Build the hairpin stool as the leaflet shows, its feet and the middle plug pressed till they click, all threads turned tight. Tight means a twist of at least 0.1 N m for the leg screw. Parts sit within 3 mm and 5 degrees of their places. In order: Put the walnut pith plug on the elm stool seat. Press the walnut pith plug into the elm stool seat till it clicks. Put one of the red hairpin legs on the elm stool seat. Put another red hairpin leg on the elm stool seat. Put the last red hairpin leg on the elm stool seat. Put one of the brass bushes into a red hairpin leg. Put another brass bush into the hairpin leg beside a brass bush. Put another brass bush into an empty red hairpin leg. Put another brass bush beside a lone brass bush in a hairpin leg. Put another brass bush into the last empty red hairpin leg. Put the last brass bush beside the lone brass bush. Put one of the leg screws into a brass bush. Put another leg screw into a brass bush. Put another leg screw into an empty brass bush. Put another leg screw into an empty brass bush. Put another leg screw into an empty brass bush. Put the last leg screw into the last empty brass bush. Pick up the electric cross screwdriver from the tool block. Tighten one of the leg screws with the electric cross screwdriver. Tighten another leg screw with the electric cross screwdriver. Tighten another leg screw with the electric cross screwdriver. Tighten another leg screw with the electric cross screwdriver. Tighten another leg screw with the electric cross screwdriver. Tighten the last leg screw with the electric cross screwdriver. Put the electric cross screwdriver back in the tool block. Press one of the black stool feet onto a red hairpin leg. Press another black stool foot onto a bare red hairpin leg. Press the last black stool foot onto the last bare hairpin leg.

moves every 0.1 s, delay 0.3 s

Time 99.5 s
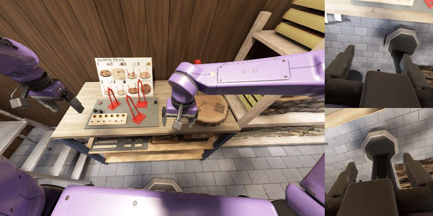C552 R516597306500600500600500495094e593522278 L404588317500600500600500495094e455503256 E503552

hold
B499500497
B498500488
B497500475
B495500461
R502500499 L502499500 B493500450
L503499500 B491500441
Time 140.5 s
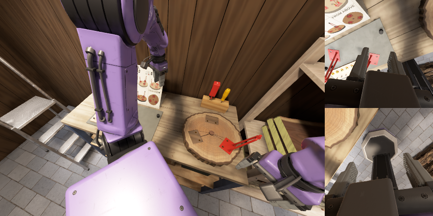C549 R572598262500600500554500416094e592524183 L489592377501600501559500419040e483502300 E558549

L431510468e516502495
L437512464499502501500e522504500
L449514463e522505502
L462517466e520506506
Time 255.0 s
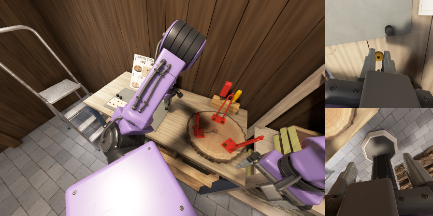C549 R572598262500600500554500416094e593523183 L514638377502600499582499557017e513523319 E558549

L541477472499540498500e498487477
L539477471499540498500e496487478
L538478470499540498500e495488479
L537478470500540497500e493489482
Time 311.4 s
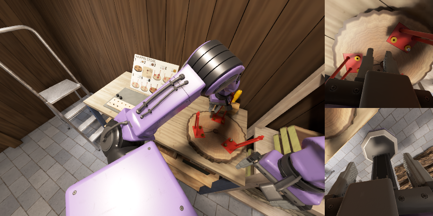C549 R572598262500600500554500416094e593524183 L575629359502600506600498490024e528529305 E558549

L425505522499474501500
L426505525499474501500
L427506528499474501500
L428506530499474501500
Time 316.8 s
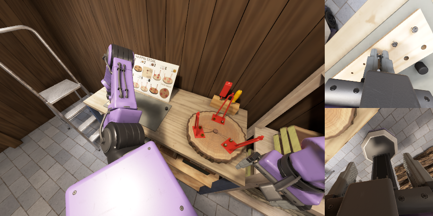C549 R572598262500600500554500416094e593524183 L411657392492600498479500598010e461546351 E558549

L507480498500502500500
L516473497500506500500
L536472493499513499500
L555476489499521499500
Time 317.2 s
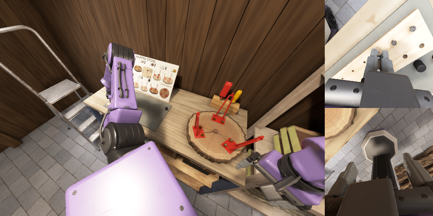C549 R572598262500600500554500416094e593524183 L412654392493600499479500598010e462543350 E558549

L570481487499526498500
L577485487498529498500
L580487490498530498500
L581488494498531498500e538481477
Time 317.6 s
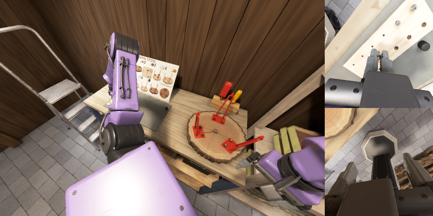C549 R572598262500600500554500416094e593523183 L425645389493600500497500600010e473531344 E558549

L581489498499531498500
L582489499499531498500
L582490498499530498500
L582489496499529498500
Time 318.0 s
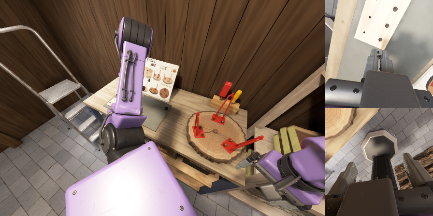C549 R572598262500600500554500416094e593523183 L449641387494600500528501596010e483524338 E558549

L581490492500528499500
L580489488500528499500
L579490482500528499500
L578489478500529499500
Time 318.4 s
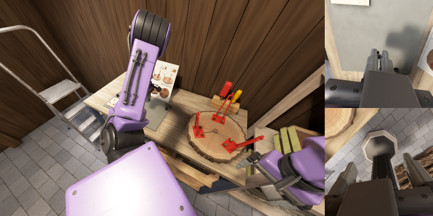C549 R572598262500600500554500416094e593523183 L481636386496600501564501576010e497520328 E558549

L577489474500529499500
L576489471500529499500
L576490470500530499500
L576491471500531499500
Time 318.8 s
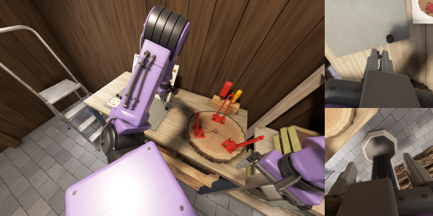C549 R572598262500600500554500416094e593523183 L506633381497600503584501554010e504518321 E558549

L577494474500531499500
L578498477500531499500
L579506480501531499500
L579512483501530499500
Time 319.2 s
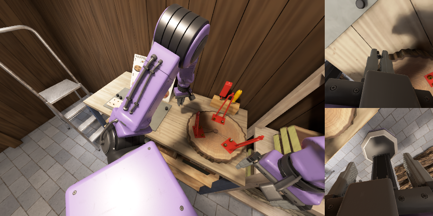C549 R572598262500600500554500416094e593523183 L533629372499600504598501520010e511517312 E558549

L578517485501529499500
L576520486501528499500e531537503
L568521487501526499500
L557521489501522499500
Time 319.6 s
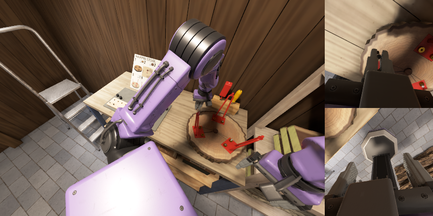C549 R572598262500600500554500416094e593523183 L560630364500600505598501482010e520523310 E558549

L538522493501515499500
L521522497501508499500
L508516500
hold
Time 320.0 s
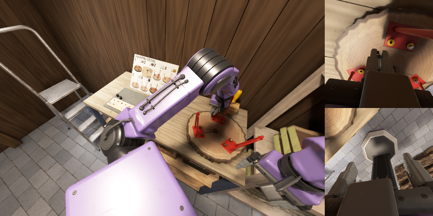C549 R572598262500600500554500416094e592523183 L584638359502600505588501452010e530537311 E558549

hold
hold
L501504501
L501508501
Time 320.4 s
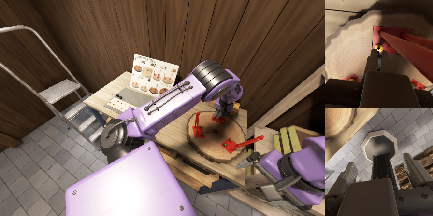C549 R572598262500600500554500416094e593523183 L590644358503600506584501446010e533543312 E558549

L501509501
L500507501
L500505501
L500504500
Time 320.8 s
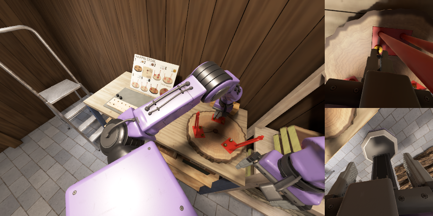C549 R572598262500600500554500416094e593523183 L590646359503600506584501446010e533544313 E558549

L500503500
hold
hold
hold
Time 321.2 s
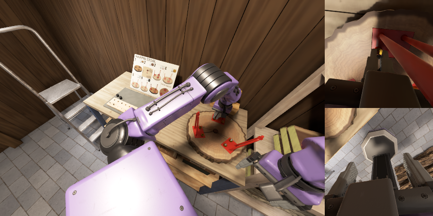C549 R572598262500600500554500416094e593523183 L590647359503600506584501446010e534545313 E558549

L500502500
L500504500
L500505500
L499505500
L499504500
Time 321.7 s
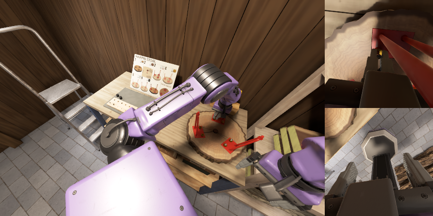C549 R572598262500600500554500416094e593523183 L591648359503600506584501446010e534546313 E558549

L499503500
L500503500
L500503499
hold
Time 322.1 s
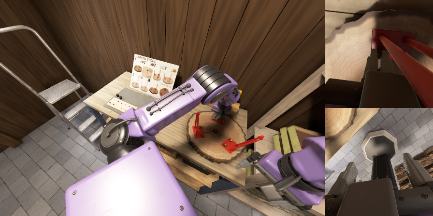C549 R572598262500600500554500416094e593523183 L590650359503600506584501446010e534547314 E558549

L501501499
hold
hold
L501501499500500500515
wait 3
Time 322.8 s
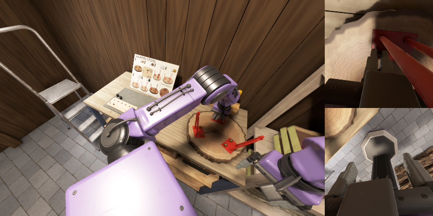C549 R572598262500600500554500416094e593524183 L590650359503600506584501446010e534547314 E558549

L499497500
L495485501
L490471502
L474460506500499500500
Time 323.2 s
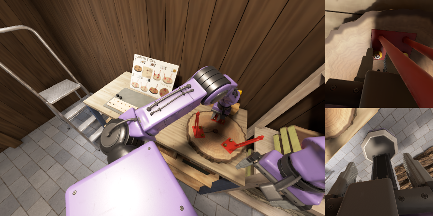C549 R572598262500600500554500416094e592523183 L590651359503600506584501446025e534547314 E558549

L456457509500498500500
L440457512500497500500
L432460514500497500500
L427467516499496500500
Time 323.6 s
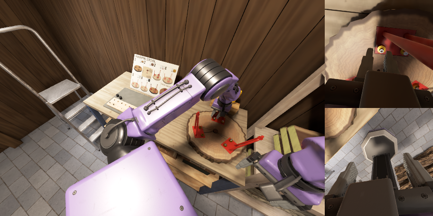C549 R572598262500600500554500416094e592524183 L585641360503600506584501446025e528536312 E558549

L424476517499496501500
L422488520499496501500
L421497522500496501505
L422505526500496501500
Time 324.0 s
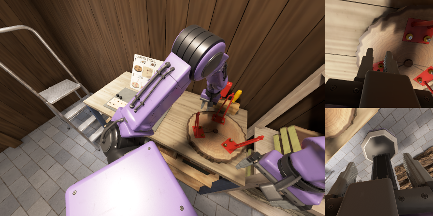C549 R572598262500600500554500416094e593524183 L565628364504600507586500449025e518522312 E558549

L423508530500496501500
L424510532500496501500e468499523
L424511532500496501500e467501523
L423511530500496501500e466503523
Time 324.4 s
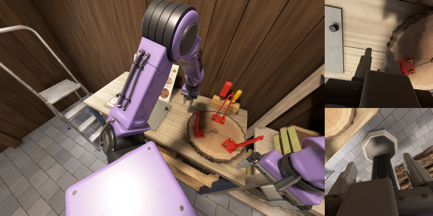C549 R572598262500600500554500416094e593524183 L538626372504600506588500453030e503514316 E558549

L422510527500496500500e463504522
L421510522500496500500e461504519
L420510518500496501500e459505516
L419510513500497501500e459505512
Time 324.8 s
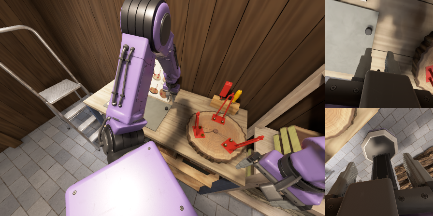C549 R572598262500600500554500416094e593523183 L511629382503600506591500458030e490514324 E558549

L418510508500497501500e467506510
L418510504501496501500e478507508
L417510501501496501500e486508509
L418510501501496501500e489512513
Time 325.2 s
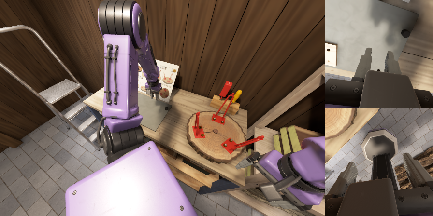C549 R572598262500600500554500416094e593524183 L483633389503600506592499462030e476516330 E558549

L418510502500496501500e490517517
L418510506500496501500e490523522
L418510510500496501500e489530526
L420510514501496501500e481534526
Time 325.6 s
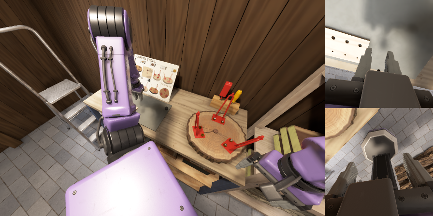C549 R572598262500600500554500416094e593524183 L451637390503600506594499466030e467520335 E558549

L422512515501496501500e475539524
L431515514501496500500e472540520
L442517512
L461521508500498501500
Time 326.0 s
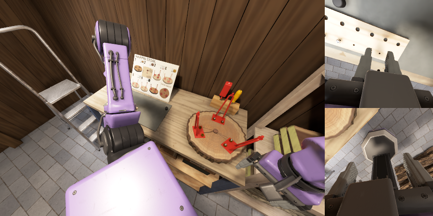C549 R572598262500600500554500416094e593524183 L422641393503600506596499471030e460531343 E558549

L479523505
L492517502
hold
L500502500501500500500
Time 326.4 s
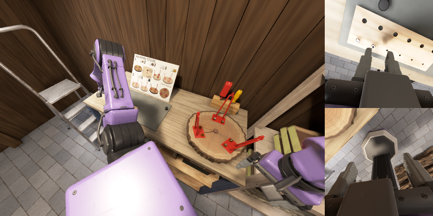C549 R572598262500600500554500416094e593523183 L405646396503600506596499474030e453541347 E558549

hold
hold
L501508499500500500497
L502516498500500500497
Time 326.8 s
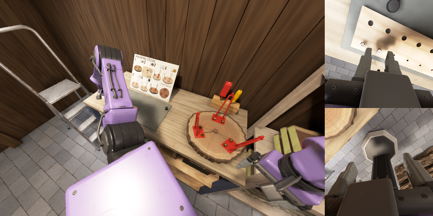C549 R572598262500600500554500416094e593523183 L402650397502600506597500474030e451545348 E558549

L502519498
L501516499500500500497
L500509500
L500504500500500500497
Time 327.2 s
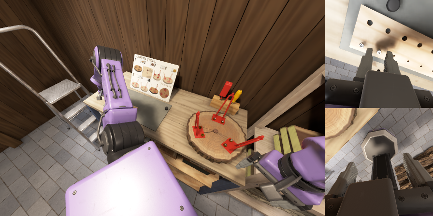C549 R572598262500600500554500416094e593523183 L403653397502600507597500474027e450546348 E558549

hold
L500499500500500501497
hold
L500500500500500500497
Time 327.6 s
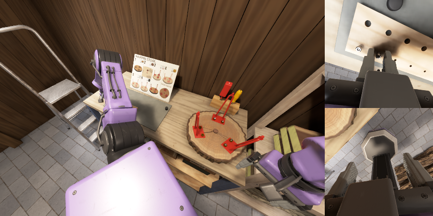C549 R572598262500600500554500416094e593523183 L403657396502600507597500474021e449549349 E558549

hold
L500500500501500500497
hold
L500499499500500500497
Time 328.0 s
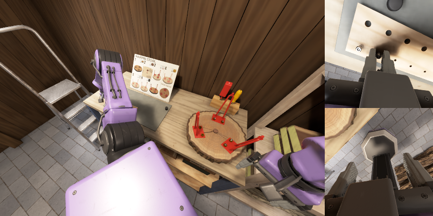C549 R572598262500600500554500416094e593523183 L403657396502600507597500474015e449549349 E558549

hold
hold
L500500500
hold
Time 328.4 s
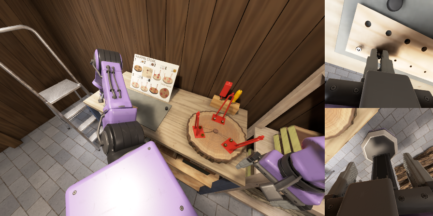C549 R572598262500600500554500416094e593523183 L403657396502600507597500474010e449548349 E558549

hold
L500498500500500500495
L500495500500500500495
L500491500500500500495
L501487499
L506480497500504500500
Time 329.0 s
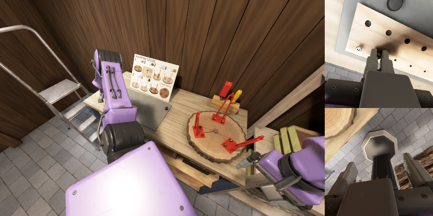C549 R572598262500600500554500416094e593523183 L403657396502600507597500474010e449548349 E558549

L513474494500509501500
L527474490500520502500
L541479486500529503500
L552485485499537503500
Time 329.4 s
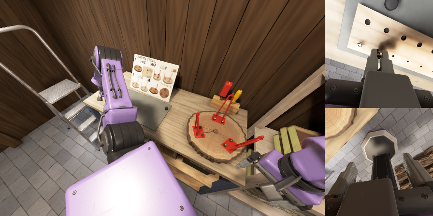C549 R572598262500600500554500416094e593523183 L405650396502600507595500470010e452543347 E558549

L555488486499540504500
L556490491498541503500
L556491496498541503500e526480489
L555492504498541503500e526486492
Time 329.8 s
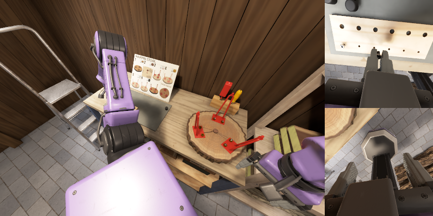C549 R572598262500600500554500416094e592523183 L420644391500600506576504435010e461531343 E558549

L555492510498541503500
L556491516498540503500
L558490519498540503500
L561490521498541502500
